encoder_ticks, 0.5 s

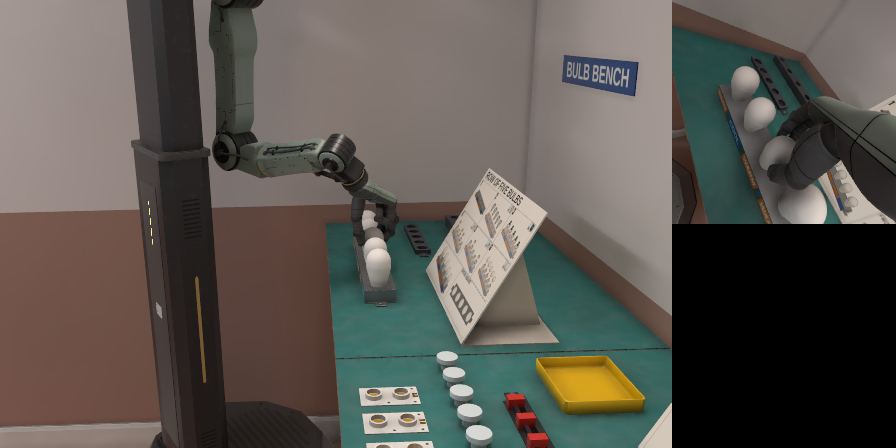R joints 70 -11 112 36 -91 -74, 301 -251 94, 0 0 -100, 99 12 0, 46, tips 21 23 148, 32 88 150, 7 89 149, -13 52 68. Torso joints 790. Base. Camera -605 -1590 593, 49 83 -28, 86 -52 -2
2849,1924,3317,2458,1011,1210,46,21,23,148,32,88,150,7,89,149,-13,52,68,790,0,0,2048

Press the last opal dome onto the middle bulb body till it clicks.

2849,1925,3312,2458,1014,1207,49,21,22,148,32,89,150,7,91,149,-13,52,68,790,0,0,2048
